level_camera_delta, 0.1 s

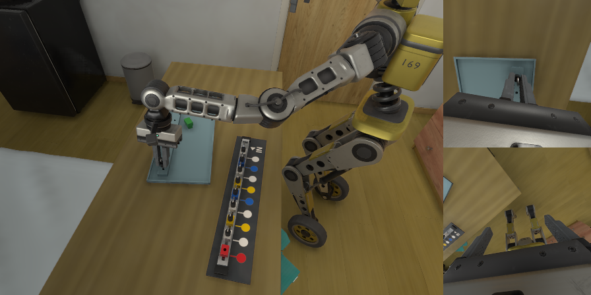R 286 341 1027, 0 100 0, 59 0 81, 110. L -166 591 492, -5 98 -20, -97 0 23, 12. Base. Camera 641, 1 73 68, 100 -1 0

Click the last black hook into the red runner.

R500500500 L512469484500501500488 B500500500
